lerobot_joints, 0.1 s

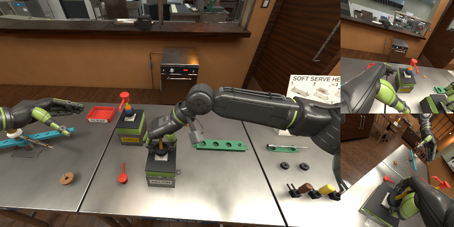R joints 90 17 -90 101 102 -54 -20, 368 97 1024, -1 1 -100, -17 98 1, 41, tips 15 18 125, 24 74 126, 6 74 126, -10 40 66, -22 40 60. L joints 89 116 -87 125 117 -36 33, 363 374 1115, 25 -73 -64, -94 -33 0, 96, tips 15 12 123, 21 -106 124, 4 -106 125, -13 -107 122, -28 -104 102. Torso joints 461. Base. Head 11 43. Camera 104 18 1436, 72 13 -68, 18 -98 0
{"right_j1.pos": 90.1, "right_j2.pos": 17.5, "right_j3.pos": -90.2, "right_j4.pos": 101.2, "right_j5.pos": 102.4, "right_j6.pos": -54.1, "right_j7.pos": -20.2, "right_grip.pos": 43, "right_thumb_x.pos": 15.3, "right_thumb_y.pos": 17.9, "right_thumb_z.pos": 124.5, "right_index_x.pos": 24.1, "right_index_y.pos": 74.1, "right_index_z.pos": 125.6, "right_middle_x.pos": 6.5, "right_middle_y.pos": 74.1, "right_middle_z.pos": 125.5, "right_ring_x.pos": -9.8, "right_ring_y.pos": 40.1, "right_ring_z.pos": 65.9, "right_little_x.pos": -21.8, "right_little_y.pos": 39.6, "right_little_z.pos": 59.6, "left_j1.pos": 89.4, "left_j2.pos": 116.1, "left_j3.pos": -87.4, "left_j4.pos": 124.8, "left_j5.pos": 117.5, "left_j6.pos": -36.4, "left_j7.pos": 32.5, "left_grip.pos": 100, "left_thumb_x.pos": 15.0, "left_thumb_y.pos": 12.0, "left_thumb_z.pos": 123.1, "left_index_x.pos": 21.1, "left_index_y.pos": -105.6, "left_index_z.pos": 124.2, "left_middle_x.pos": 4.0, "left_middle_y.pos": -106.2, "left_middle_z.pos": 125.3, "left_ring_x.pos": -12.5, "left_ring_y.pos": -106.9, "left_ring_z.pos": 121.5, "left_little_x.pos": -28.1, "left_little_y.pos": -104.4, "left_little_z.pos": 102.2, "t1.pos": 461.5, "forward.pos": 0.0, "left.pos": 0.0, "turn_left.pos": 0.0, "pan.pos": 10.5, "tilt.pos": 42.7}

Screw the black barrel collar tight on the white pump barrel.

{"right_j1.pos": 90.2, "right_j2.pos": 17.4, "right_j3.pos": -90.2, "right_j4.pos": 101.3, "right_j5.pos": 102.4, "right_j6.pos": -54.1, "right_j7.pos": -20.2, "right_grip.pos": 40, "right_thumb_x.pos": 15.3, "right_thumb_y.pos": 16.5, "right_thumb_z.pos": 124.5, "right_index_x.pos": 24.1, "right_index_y.pos": 73.0, "right_index_z.pos": 125.6, "right_middle_x.pos": 6.5, "right_middle_y.pos": 68.1, "right_middle_z.pos": 125.5, "right_ring_x.pos": -9.8, "right_ring_y.pos": 40.2, "right_ring_z.pos": 65.4, "right_little_x.pos": -21.6, "right_little_y.pos": 39.6, "right_little_z.pos": 59.7, "left_j1.pos": 89.5, "left_j2.pos": 116.1, "left_j3.pos": -87.5, "left_j4.pos": 124.8, "left_j5.pos": 117.5, "left_j6.pos": -36.4, "left_j7.pos": 32.5, "left_grip.pos": 100, "left_thumb_x.pos": 15.0, "left_thumb_y.pos": 11.9, "left_thumb_z.pos": 123.1, "left_index_x.pos": 21.1, "left_index_y.pos": -105.6, "left_index_z.pos": 124.2, "left_middle_x.pos": 4.0, "left_middle_y.pos": -106.2, "left_middle_z.pos": 125.3, "left_ring_x.pos": -12.6, "left_ring_y.pos": -106.9, "left_ring_z.pos": 121.5, "left_little_x.pos": -28.2, "left_little_y.pos": -104.4, "left_little_z.pos": 102.2, "t1.pos": 461.5, "forward.pos": 0.0, "left.pos": -0.1, "turn_left.pos": 0.0, "pan.pos": 10.5, "tilt.pos": 42.7}
